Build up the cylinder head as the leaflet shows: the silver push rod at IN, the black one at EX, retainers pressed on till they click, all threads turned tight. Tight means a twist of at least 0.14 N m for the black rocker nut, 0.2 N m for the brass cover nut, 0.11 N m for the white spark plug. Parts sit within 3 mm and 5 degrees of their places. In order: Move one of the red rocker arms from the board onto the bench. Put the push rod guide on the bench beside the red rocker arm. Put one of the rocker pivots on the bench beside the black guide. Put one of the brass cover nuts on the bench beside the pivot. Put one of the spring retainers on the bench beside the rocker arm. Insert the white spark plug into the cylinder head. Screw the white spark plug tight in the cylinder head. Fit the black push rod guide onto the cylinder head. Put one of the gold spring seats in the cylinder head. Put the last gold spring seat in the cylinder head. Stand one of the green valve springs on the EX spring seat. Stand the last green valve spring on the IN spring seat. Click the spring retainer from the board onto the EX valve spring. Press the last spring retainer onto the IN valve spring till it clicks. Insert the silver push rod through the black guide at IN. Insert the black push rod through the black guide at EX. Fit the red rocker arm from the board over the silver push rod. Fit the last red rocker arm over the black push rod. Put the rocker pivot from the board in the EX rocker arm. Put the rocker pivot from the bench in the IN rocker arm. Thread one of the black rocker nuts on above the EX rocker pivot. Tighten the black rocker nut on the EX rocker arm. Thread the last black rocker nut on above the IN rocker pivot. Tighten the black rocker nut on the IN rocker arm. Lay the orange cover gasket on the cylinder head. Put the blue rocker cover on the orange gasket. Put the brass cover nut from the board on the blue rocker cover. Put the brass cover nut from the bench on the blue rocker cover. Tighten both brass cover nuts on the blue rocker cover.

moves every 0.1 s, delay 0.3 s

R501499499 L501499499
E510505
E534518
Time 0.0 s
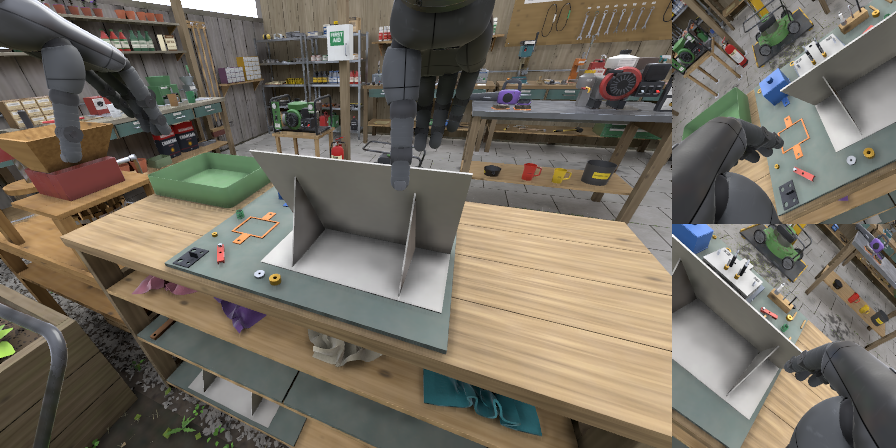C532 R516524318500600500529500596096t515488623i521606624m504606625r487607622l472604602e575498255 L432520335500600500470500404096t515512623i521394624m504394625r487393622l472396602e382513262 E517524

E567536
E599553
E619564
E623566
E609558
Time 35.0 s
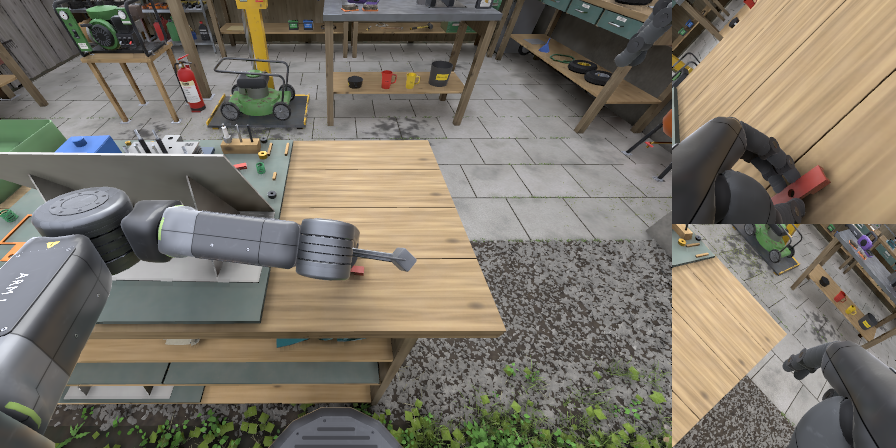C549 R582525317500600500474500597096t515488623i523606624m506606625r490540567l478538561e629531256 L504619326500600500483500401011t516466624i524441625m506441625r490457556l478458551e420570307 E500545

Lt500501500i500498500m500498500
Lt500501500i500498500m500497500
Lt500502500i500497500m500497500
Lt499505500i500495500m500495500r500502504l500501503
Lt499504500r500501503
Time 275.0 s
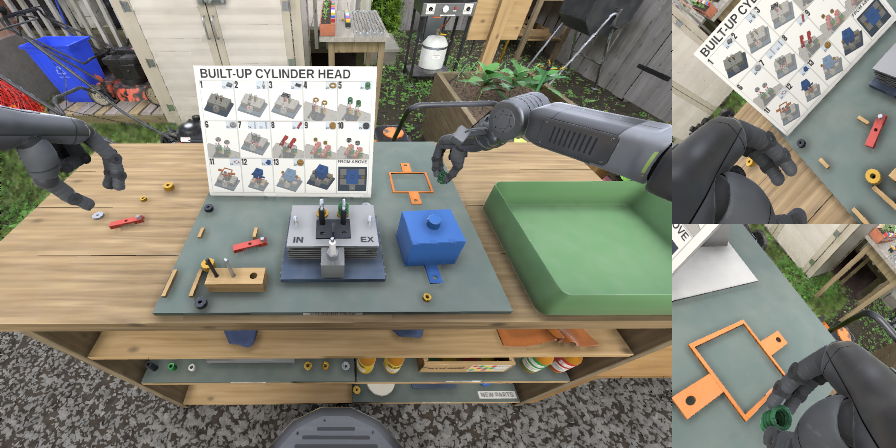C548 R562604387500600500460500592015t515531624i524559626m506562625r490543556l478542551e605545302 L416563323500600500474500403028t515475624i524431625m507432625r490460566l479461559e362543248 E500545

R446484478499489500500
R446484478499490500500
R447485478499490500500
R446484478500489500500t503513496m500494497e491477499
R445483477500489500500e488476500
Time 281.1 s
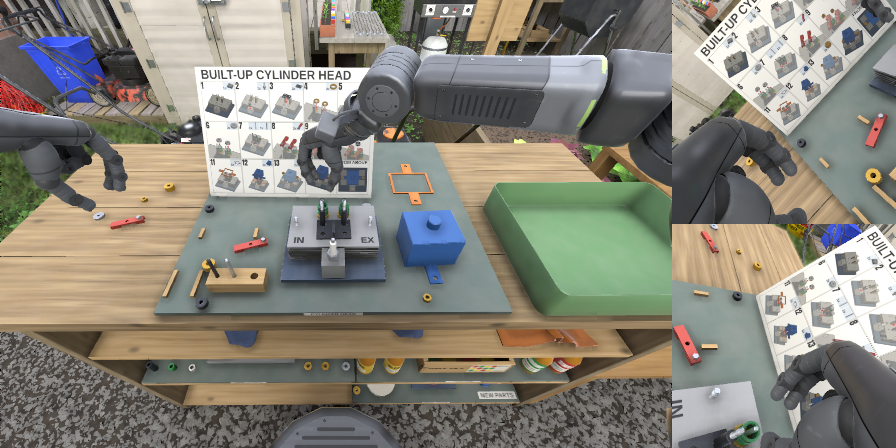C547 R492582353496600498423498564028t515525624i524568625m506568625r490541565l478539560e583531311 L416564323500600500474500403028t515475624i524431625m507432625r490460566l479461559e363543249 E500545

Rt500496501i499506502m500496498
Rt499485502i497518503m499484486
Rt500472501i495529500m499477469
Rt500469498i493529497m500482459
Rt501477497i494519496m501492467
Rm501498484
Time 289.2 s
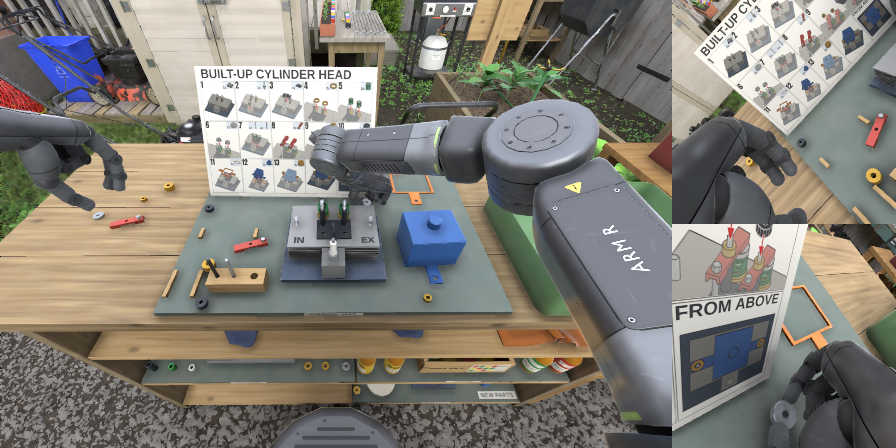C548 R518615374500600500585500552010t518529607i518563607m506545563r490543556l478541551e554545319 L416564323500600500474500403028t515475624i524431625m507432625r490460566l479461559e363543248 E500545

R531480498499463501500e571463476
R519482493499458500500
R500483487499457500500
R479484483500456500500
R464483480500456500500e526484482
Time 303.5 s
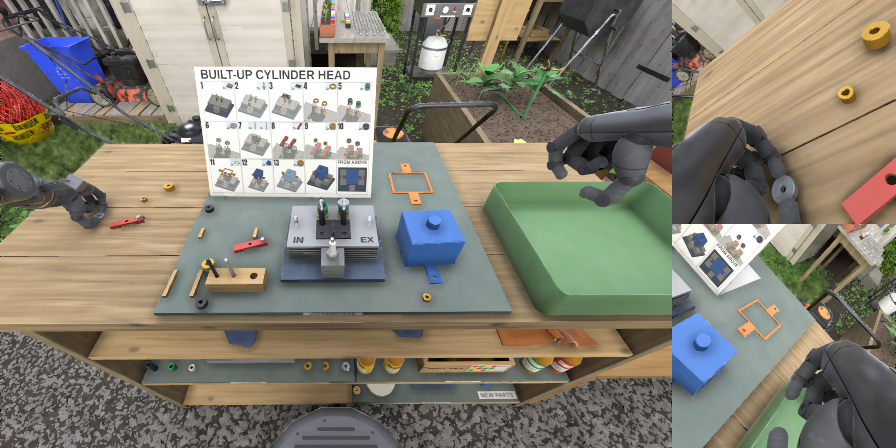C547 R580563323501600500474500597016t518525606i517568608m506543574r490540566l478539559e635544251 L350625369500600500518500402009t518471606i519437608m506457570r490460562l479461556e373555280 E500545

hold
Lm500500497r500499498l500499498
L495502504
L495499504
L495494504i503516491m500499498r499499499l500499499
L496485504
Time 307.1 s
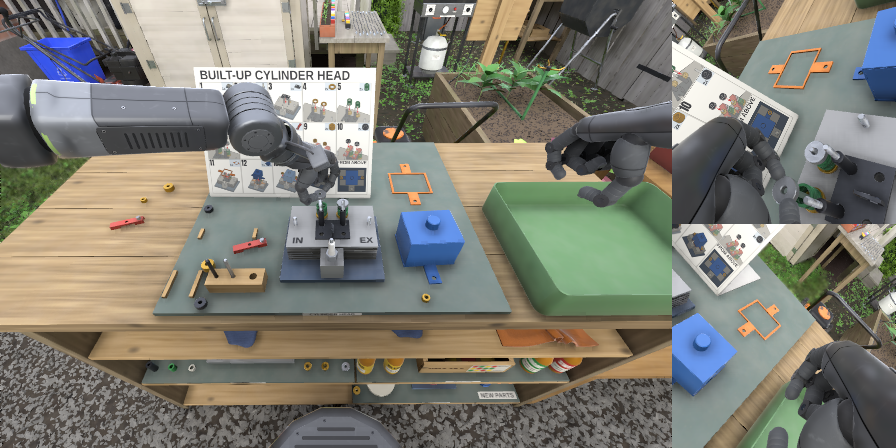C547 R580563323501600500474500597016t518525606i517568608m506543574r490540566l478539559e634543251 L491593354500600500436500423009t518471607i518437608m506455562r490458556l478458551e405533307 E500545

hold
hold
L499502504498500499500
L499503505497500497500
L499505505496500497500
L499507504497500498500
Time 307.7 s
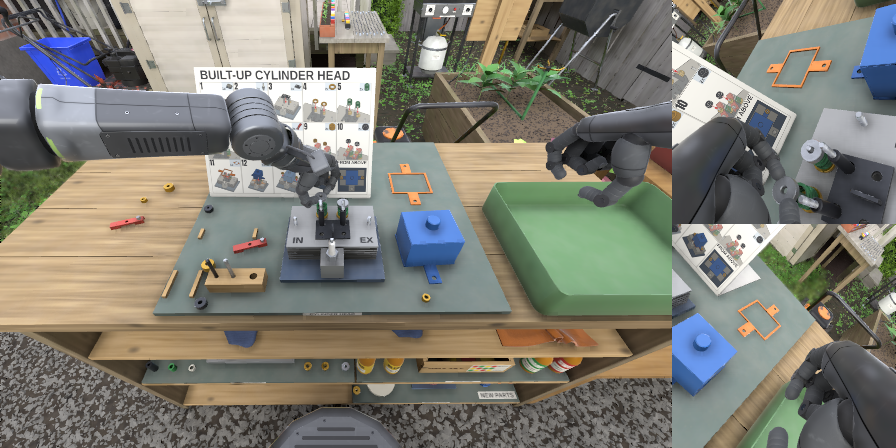C547 R580563323501600500474500597016t518525606i517568608m506543574r490540566l478539559e634543251 L491595354500600500436500423009t518471607i518437608m506455562r490458556l478458551e405534308 E500545

L500509503
L500509503e496491495
L499510503
L499510504
L499504504
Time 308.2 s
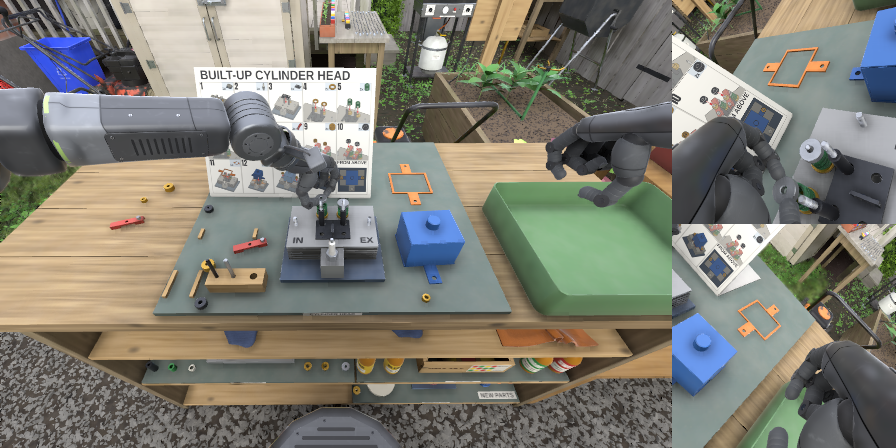C547 R580563323501600500474500597016t518525606i517568608m506543574r490540566l478539559e634544252 L491597355504600496436499423010t518471607i518437608m506455562r490458556l478458551e405536308 E500545

hold
hold
hold
Lt501478487i505522485m500500501r500499500
L499503503t502473483i506526481
L499505503t502472483
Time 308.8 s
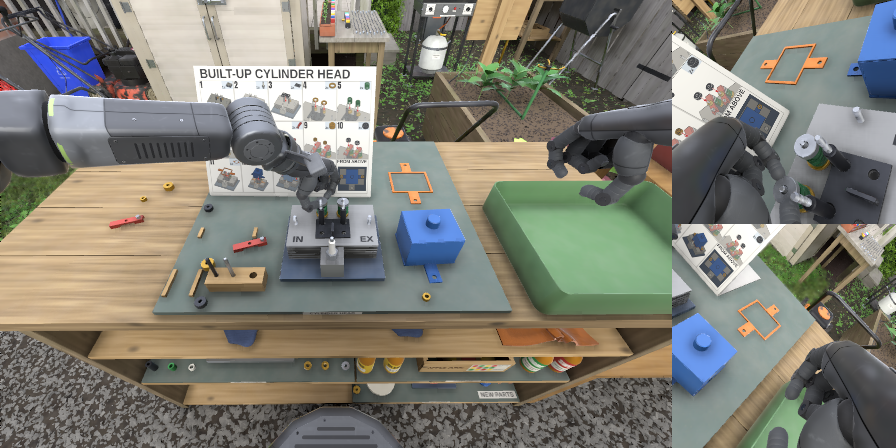C548 R580562323501600500474500597016t518525606i517568608m506543574r490540566l478539559e634543252 L491599354504600496436499423009t518471607i518437608m506455563r490458556l478458551e405536308 E500545

L499508504
L499512504i506526480m500500499
L499515504
L499518504
L499519504
Lt503472483i506526482
L499516504
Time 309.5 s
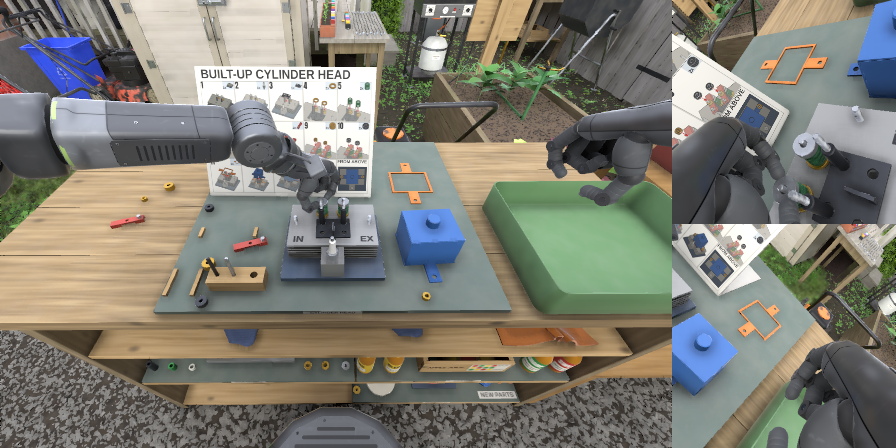C547 R580562324501600500474500597016t518525606i517568608m506543574r490540566l478539559e634543253 L491599355505600497436500423010t518471606i518437608m506455563r490457556l478458551e405537309 E500545

L499511504
L499506504
L499502504
L499499504
L499498504
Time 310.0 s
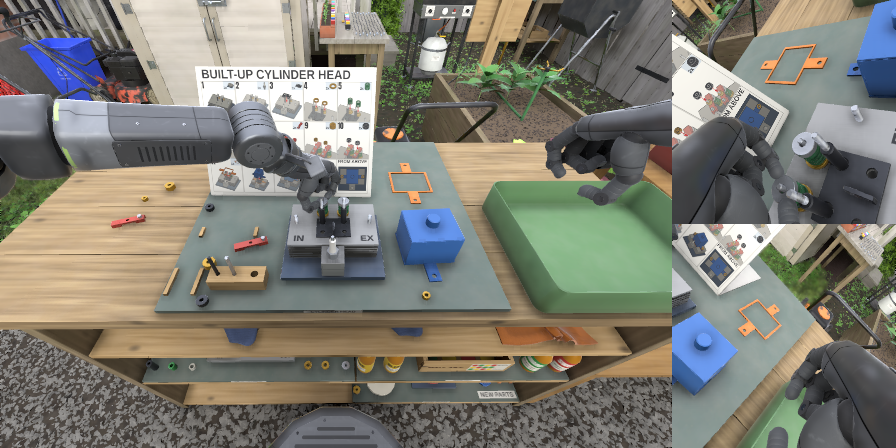C547 R580563324501600500474500597016t518525606i517568608m506543574r490540566l478539559e635543253 L491599355505600496436500423010t518470606i518436607m506455562r490457556l478458551e405537310 E500545

hold
hold
hold
Lt503478487i505521486
Lt501492496i502508496
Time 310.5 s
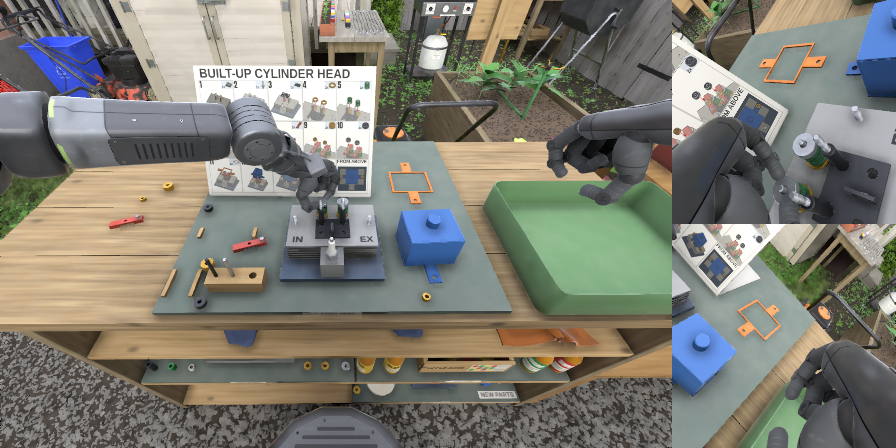C548 R580562323500600500474500597016t518525606i517568608m506543574r490540566l478539559e634543252 L491599354503600495436498423009t518470607i518437608m506455562r490457556l478458551e405536308 E500545

Lt500501500i500500499
Lt500502500i500499500
Lt499503500i499498500
Lt499503500i499497500
Lt499504500i499496500
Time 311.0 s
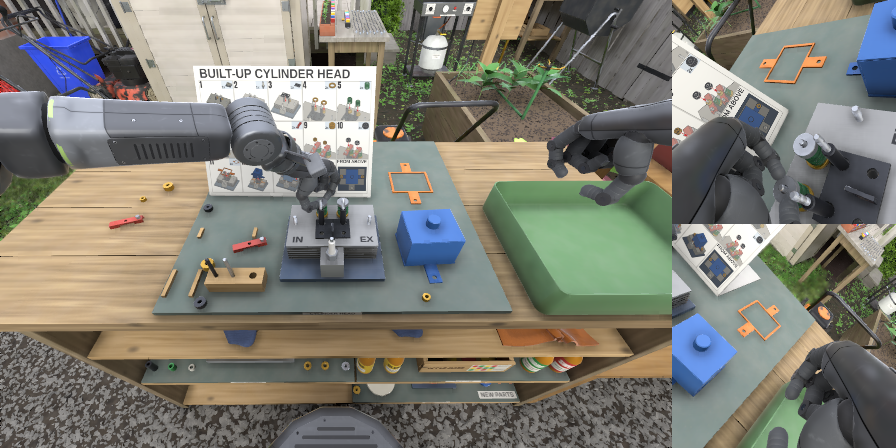C548 R580562323501600500474500597016t518525606i517568608m506543574r490540566l478539559e634543251 L491599354504600495436499423010t518471607i518437608m506455562r490457556l478458551e405536308 E500545

Lt500502500m500501505r500501502l500502503
Lt500500499m500502507r500502506l500501503
Li500499499m500501508r500501504l501502506
Lm500500506l501501503
L499495503m500500504r500500502
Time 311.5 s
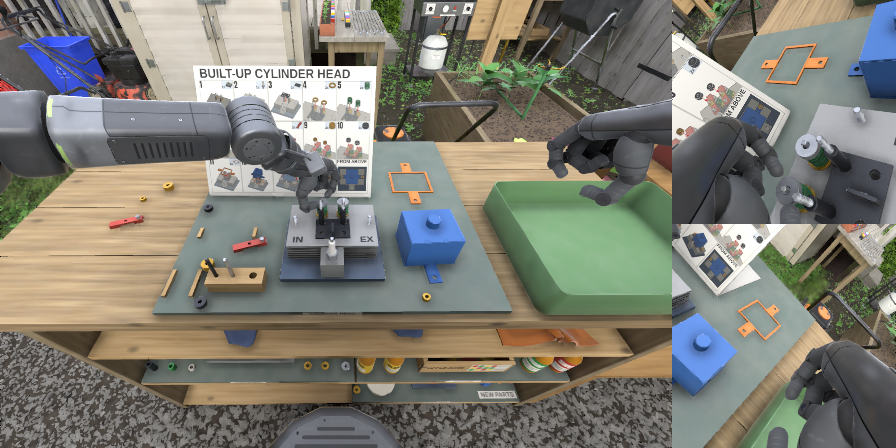C548 R580562323501600500474500597016t518525606i517568608m506543574r490540566l478539559e634543251 L491598354504600496436499423016t517475607i517432608m506456565r490458557l478459552e405536308 E500545

L499489503m500500503l500500502e495482492
L499483503r500500502e494478490
L499484503r500500502
L499490503499500500500r500500502l500500502
L499496503r500500502
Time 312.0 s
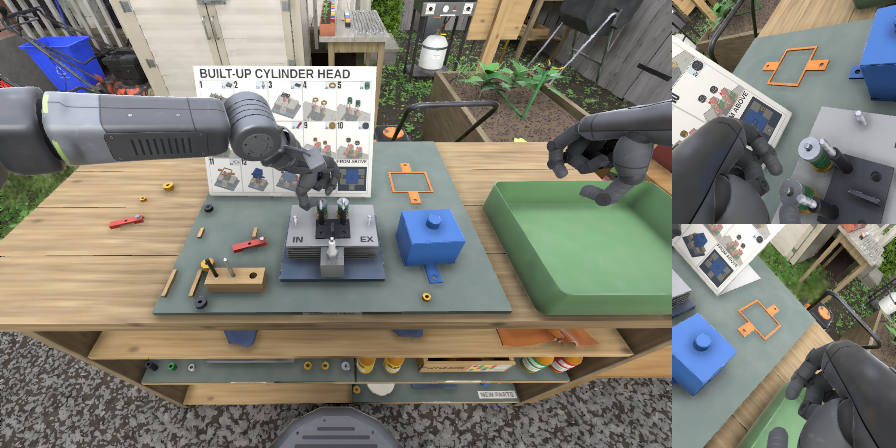C548 R580563323501600500474500597016t518525606i517568608m506543574r490540566l478539559e634543251 L491596354504600496436499423015t517474606i517432608m506457573r490459562l478460556e405535308 E500545

hold
Lr500501501l501501501
Lr500501501
hold
L500501503
hold
L500500503
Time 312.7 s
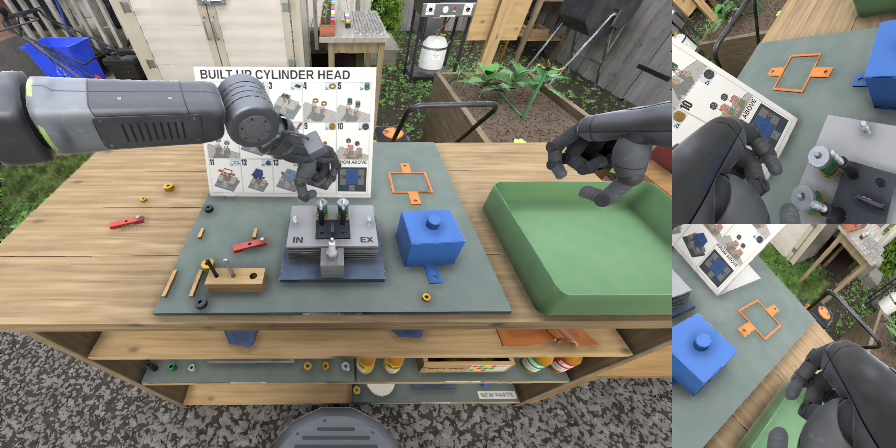C548 R580563323501600500474500597016t518525606i517568608m506543574r490540566l478539559e634543251 L491591354504600495436499423015t517474606i517431608m506456574r490460566l479461560e405533307 E500545

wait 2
L499501503
Lt500500501i500499502
Lt500506509i498492511
Lt500519517i497478517
Lt499531515i498471513
Lt501530507i501477505
Lt498519500i501486499
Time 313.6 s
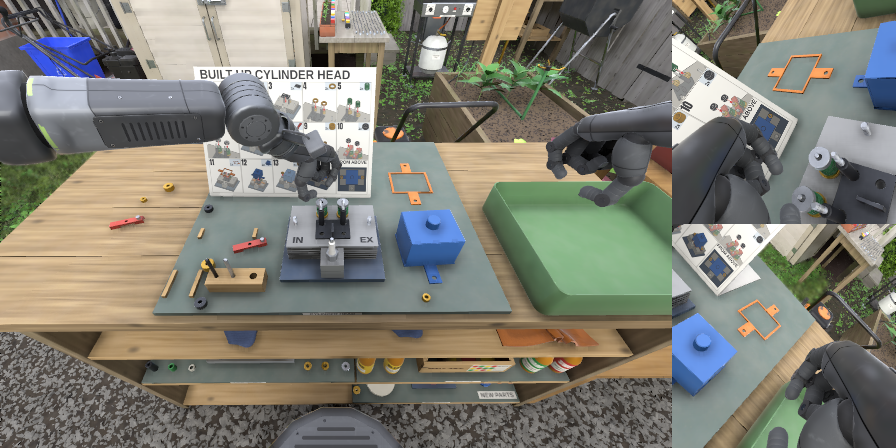C548 R580563323500600500474500597016t518525606i517568608m506543574r490540566l478539559e634543251 L491591355504600495436499423022t517478612i516426616m506456574r490460566l479461560e405533307 E500545

hold
hold
hold
L498501502500498500500t500490501i500505501
L495501500500496500500t500485501i500511501
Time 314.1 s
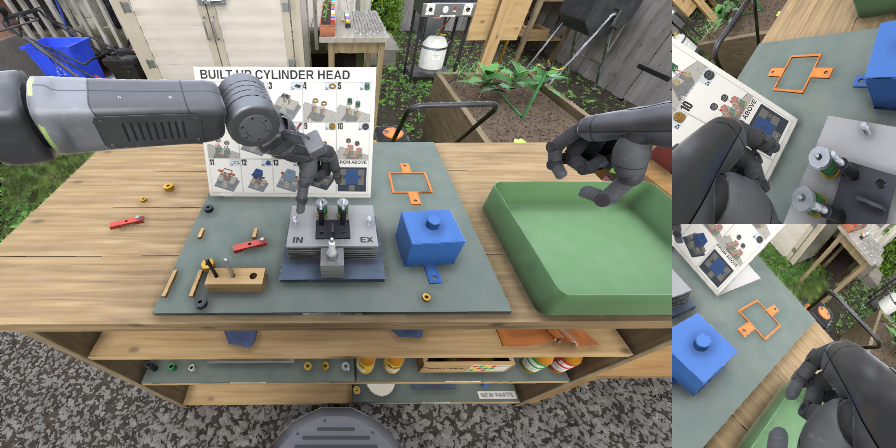C548 R580563323501600500474500597016t518525606i517568608m506543574r490540566l478539559e634543251 L491591354504600495436499423071t515512623i515395624m506456574r490460566l479461560e405533307 E500545

L491500496500492500500t500485501i500512501
L488499493500488501500t500488500i500513500
L485499491500485501500t500487500i500513500
L484500489500483500500t500487500i500513500
L483500489500482500500t500488500i500513500
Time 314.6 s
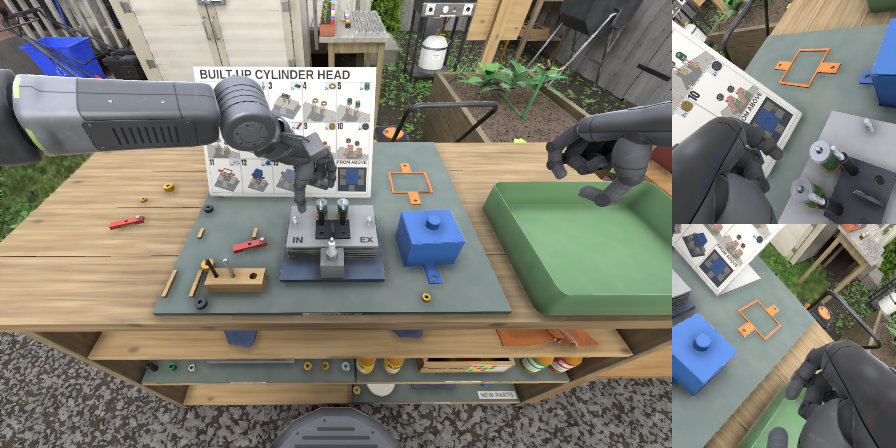C548 R580563323501600500474500597016t518525606i517568608m506543574r490540566l478539559e634543251 L488591352504600496445499416047t515495625i515409625m506456574r490460566l479461560e403530305 E500545

L483500489500482501500t500490500i500512500e490481485
L484499489500483501500t500491500i500512500e492482486
L484499489499483501500t500492500i500511500e492483486
L484500488499483501500t500492500i500505500e493484487
L484500488500483501500t500496500i500504500
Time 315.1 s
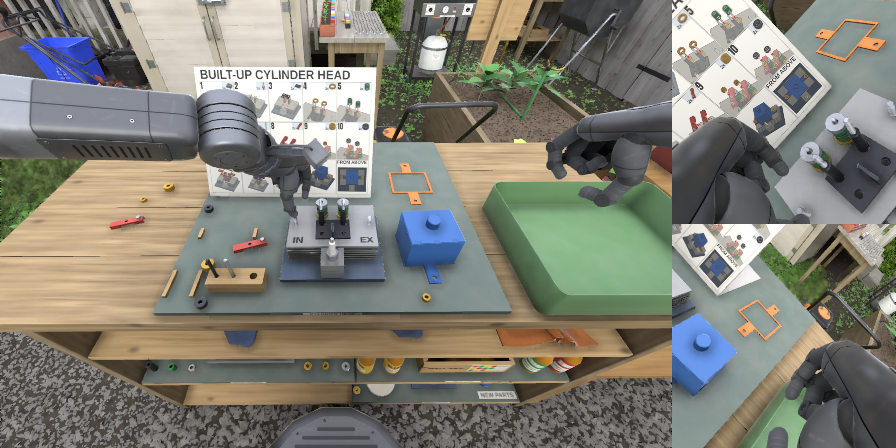C547 R580563323501600500474500597016t518525606i517568608m506543574r490540566l478539559e634543251 L479590345504600499474500403019t515477625i515429625m506456574r490460566l479461560e398526301 E500545

L484500489500482500500t500500499i500501500
L484500489499482500500t500491497i501511497m500500499r500500499l500499499
L484500489499483501500t500498500i500501500m500500501r500500501
L484500488499483501500t500493499i501507498m500500499r500500499
L484500488499482501500t502484495i503516494m500500497r500500497l500500498
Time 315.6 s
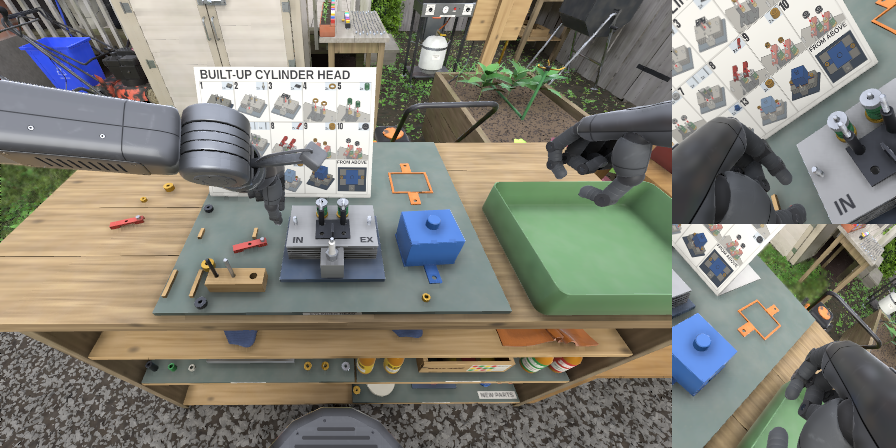C547 R580563323501600500474500597016t518525606i517568608m506543574r490540566l478539559e634543252 L471589338504600500506499400007t515470624i515438625m506456574r490460566l479461560e397522298 E500545

L484500488499482501500t500502501i500497501m500500501r499500500l500500501e500482490
L484500489500483501500m500500502r500500501
L484499489499483501500i498490503r500500502l500500501
L484500489499483501500
L485500488499483501500
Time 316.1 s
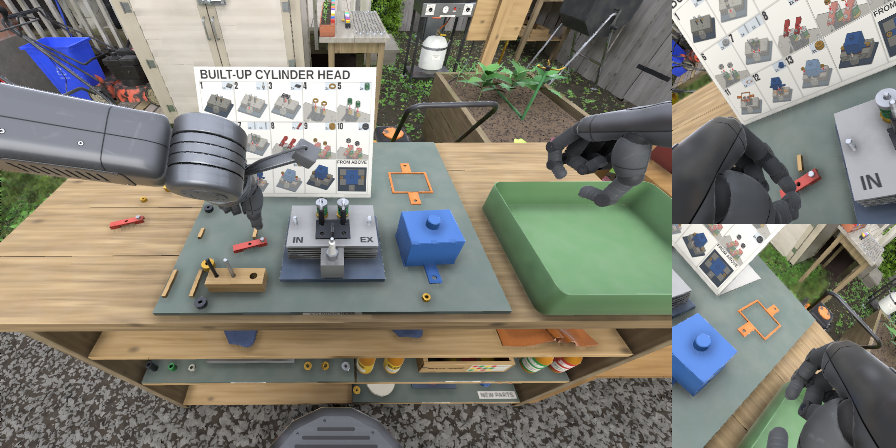C547 R580563323501600500474500597016t518525606i517568608m506543574r490540566l478539559e634543252 L462589331502600501538500407001t516465624i516441625m506456574r490460565l479461559e397519296 E500545

L485500488499482501500t500501500
L484500489499483500500
L485503490499484500500
L487506491499486501500
L491511494499490501500
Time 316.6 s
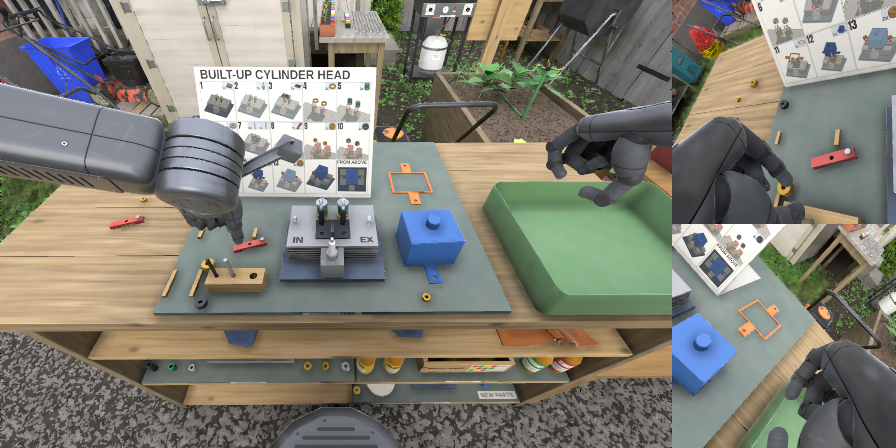C547 R580563323501600500474500597016t518525606i517568608m506543574r490540566l478539559e634543252 L455588325501600500563500422006t515469624i515438625m506456575r490460566l478461559e397517295 E500545

L495514498500494500500e503494498
L498513500500497500500
L500510501
hold
L500503502
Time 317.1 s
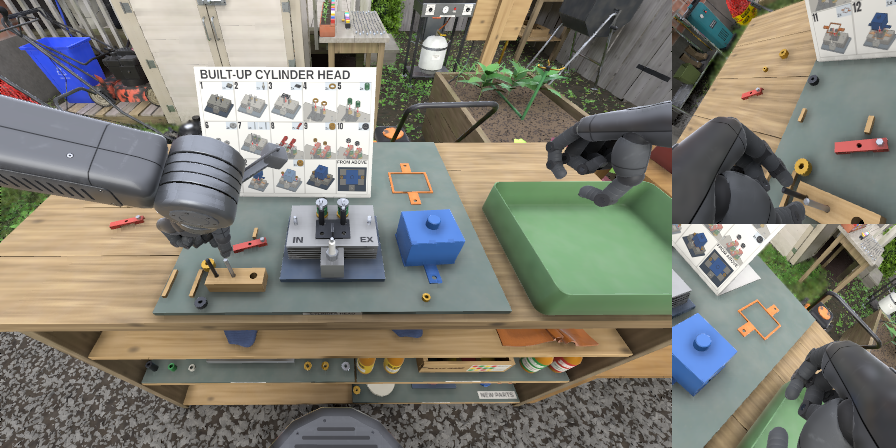C547 R580563323501600500474500597016t518525606i517568608m506543574r490540566l478539559e634543252 L449592320500600500576500436007t515469624i515438625m506456575r490460566l478461559e397518295 E500545

hold
hold
L500506501
L500512501
L500516501
L501517502
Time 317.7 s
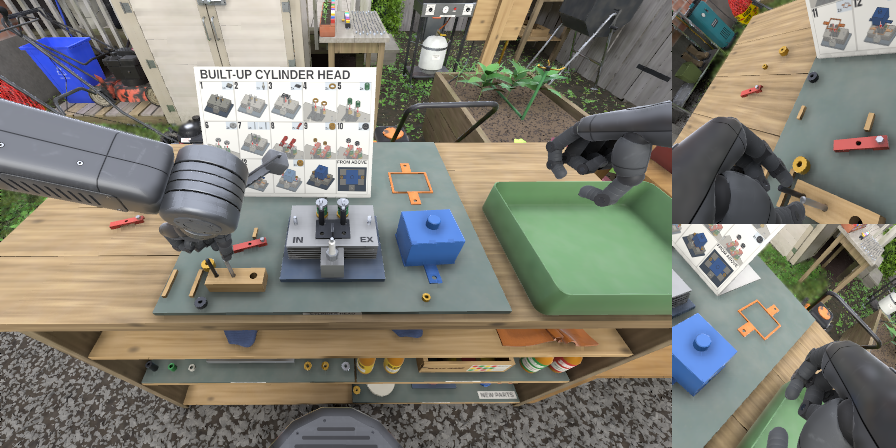C547 R580563323501600500474500597016t518525606i517568608m506543574r490540566l478539559e634543252 L449594320500600500577501436007t515469624i515438625m506456575r490460566l478461559e397519296 E500545

L501514502
L500510502
hold
hold
hold
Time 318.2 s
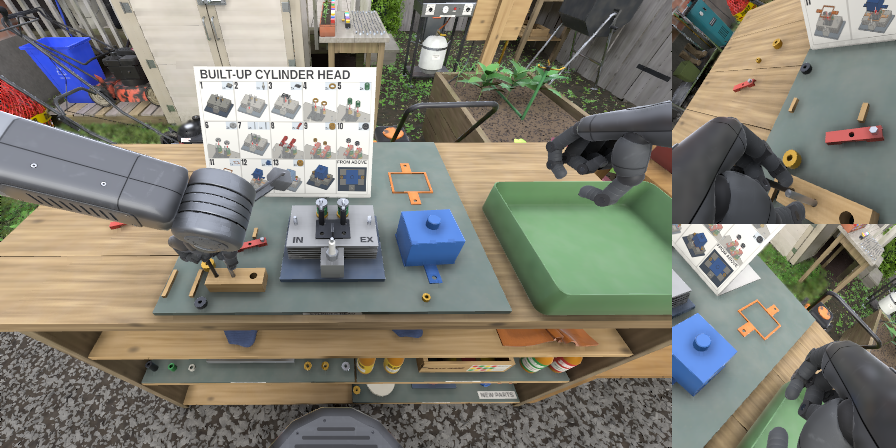C548 R580563323501600500474500597016t518525606i517568608m506543574r490540566l478539559e634543252 L450601320500600500577500436007t515469624i515438625m506456575r490460566l478461559e399522299 E500545

Lt500495500i501505500
hold
Lt500495500i501505500
Lt500495500i500505500
Lt500496500i500505500
Lt500499500i500502500
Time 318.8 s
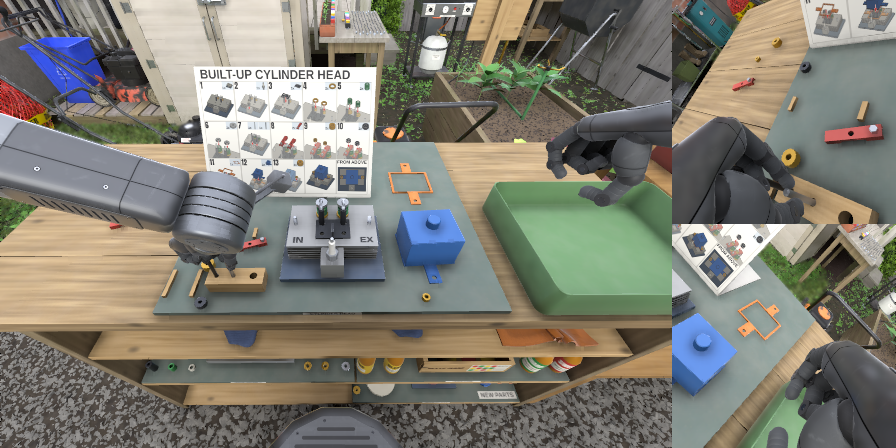C547 R580563323501600500474500597016t518525606i517568608m506543574r490540566l478539559e634543252 L450601320500600500577500436001t515465624i516442626m506456575r490460566l478461559e399523299 E500545

Lt500493497i501507497m500500498r500500499
Lt501486494i502513494m500500497r500500497l501500497
Lt502482493i503516493m500500497
Lt502484494m500500497r500500497
Lt502484494m500500497r500500497l501500498
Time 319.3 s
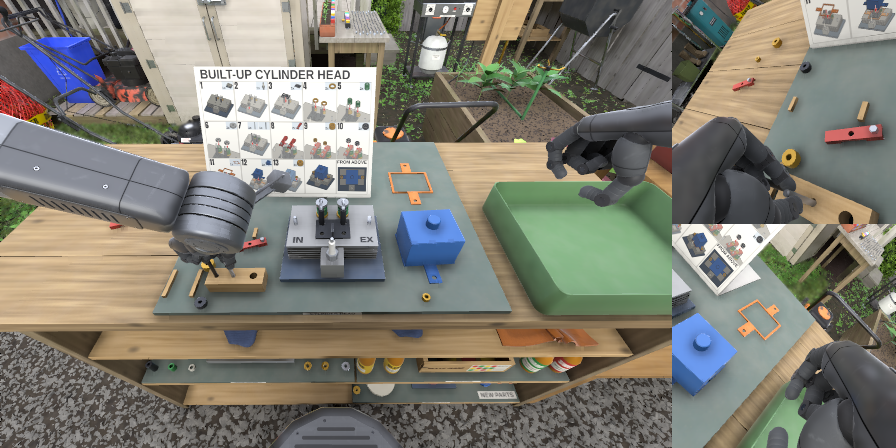C547 R580563323501600500474500597016t518525606i517568608m506543574r490540566l478539559e634543252 L450601320500600500577500436000t515463624i516445626m506456574r490460565l478461559e399522299 E500545

L500501502m500500497l501500498
L500500502m500500497r500500497l500500498
hold
Lm500500497r500499497l500500498
hold
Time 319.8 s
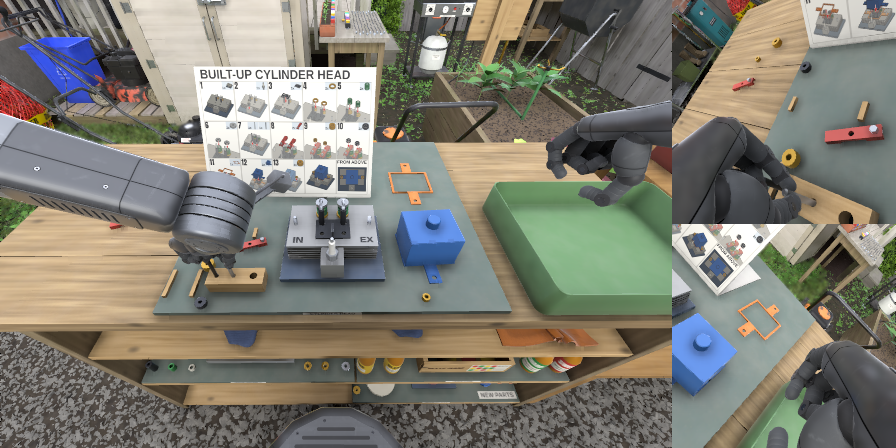C547 R580563323501600500474500597016t518525606i517568608m506543574r490540566l478539559e634543252 L450601320500600500577500436000t515462624i517446625m507456569r490460561l479460555e399523299 E500545

Lm500500497r500499498l500499498
hold
hold
L501502501t503484494m500499498r499499499l500499499
hold
hold
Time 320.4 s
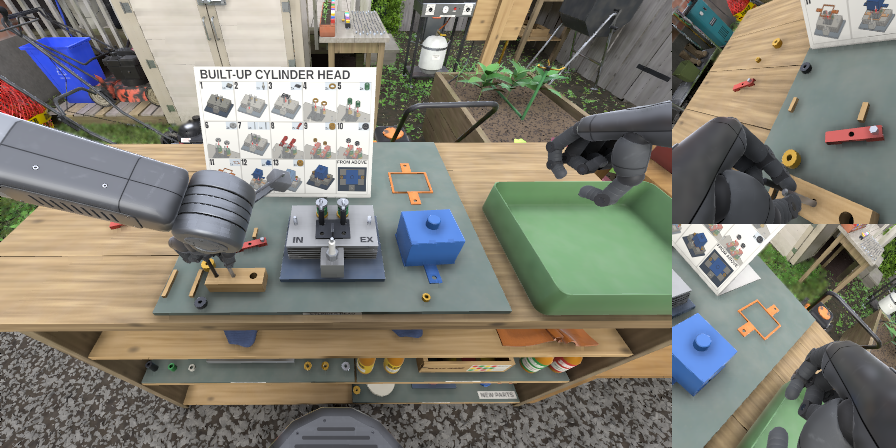C547 R580563323501600500474500597016t518525606i517568608m506543574r490540566l478539559e634543252 L450601320500600500577500436000t515462624i517446625m507456564r490459557l478459552e399522299 E500545

Lr500498499
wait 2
L500498502
L500494502
L500484502
L500475502
